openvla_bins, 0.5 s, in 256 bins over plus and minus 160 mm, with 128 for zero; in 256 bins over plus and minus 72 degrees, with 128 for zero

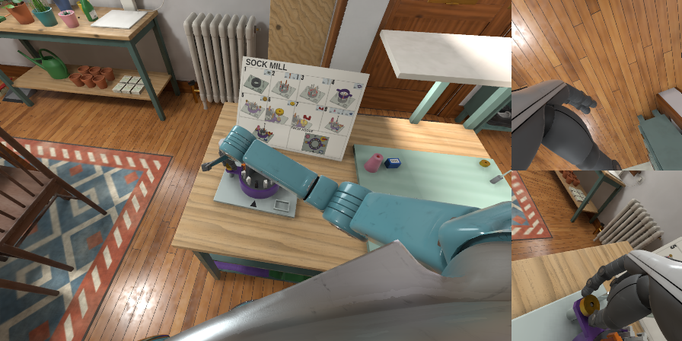R -86 -19 719, 0 60 80, -30 -77 57, 3, tips 2 33 124, 29 58 125, 6 45 69. L -248 861 347, 15 92 -36, 18 -39 -90, 96, tips 15 12 123, 21 -106 124, 4 -106 125. Base. Head -21 54. Camera 1427, 0 -59 -81

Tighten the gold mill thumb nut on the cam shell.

128 128 128 128 128 128 0 134 126 127 124 130 128 128 128 128 128 128 128 128 128 128 255 128 128 128 128 128 128 128 128 128 128 128 128 128 128
